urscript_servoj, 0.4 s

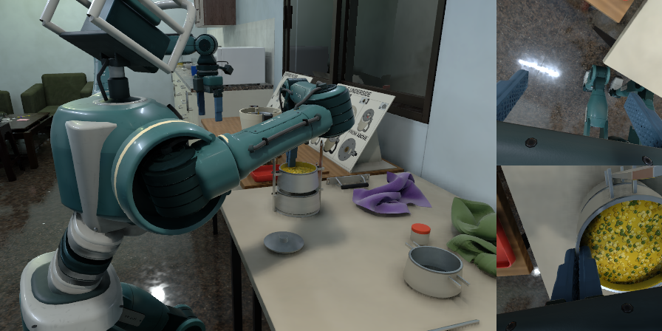R joints 105 4 -97 72 -74 82 -99, 495 59 121, 3 12 -99, -24 -96 -12, 3. L joints -14 126 33 111 127 -90 36, 366 312 234, 0 0 -100, 0 -100 0, 110. Torso joints 255. Base. Camera -135 -745 455, 49 81 -32, 85 -52 -1
servoj([1.8264, 0.0785, -1.6900, 1.2589, -1.2834, 1.4356, -1.7331]) # right
rq_move(247) # right
servoj([-0.2514, 2.1936, 0.5724, 1.9366, 2.2207, -1.5708, 0.6267]) # left
rq_move(0) # left
set_torso([0.255])
set_base([0.000, 0.000, 0.0000])

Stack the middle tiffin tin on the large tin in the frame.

servoj([1.8027, 0.0795, -1.7046, 1.2665, -1.3016, 1.4152, -1.7294]) # right
rq_move(254) # right
set_base([0.000, 0.000, -0.0001])
